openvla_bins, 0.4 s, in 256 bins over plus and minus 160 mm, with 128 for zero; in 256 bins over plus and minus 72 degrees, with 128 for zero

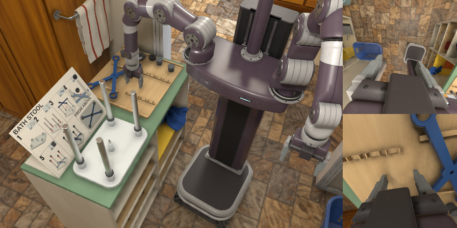R -205 -171 1697, -2 62 78, -91 -34 25, 72. L 396 152 947, 1 68 74, -86 -37 36, 94. Base. Camera 2051, 1 -63 -78

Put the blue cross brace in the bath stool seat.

103 101 126 128 128 128 196 127 128 128 128 128 128 255 128 128 128
